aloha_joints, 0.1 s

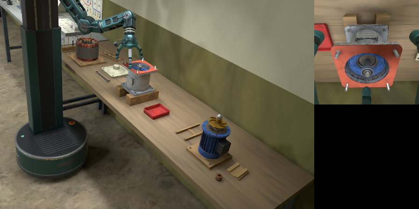R joints -40 34 84 -33 -99 -118, 497 291 267, 0 11 -99, -86 51 6, 147, tips 0 -81 153, 71 41 153, -71 41 153. Torso joints 797. Base. Camera 1871 -698 986, -64 58 -51, 61 78 13
[-0.703, 0.594, 1.467, -0.582, -1.719, -2.055, 0.99, 0.000, -0.081, 0.153, 0.071, 0.041, 0.153, -0.071, 0.041, 0.153, 0.797, 0.000, 0.000, 0.000]

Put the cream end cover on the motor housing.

[-0.703, 0.594, 1.467, -0.582, -1.719, -2.055, 1.00, 0.000, -0.084, 0.153, 0.072, 0.042, 0.152, -0.072, 0.042, 0.152, 0.797, 0.000, 0.000, 0.000]
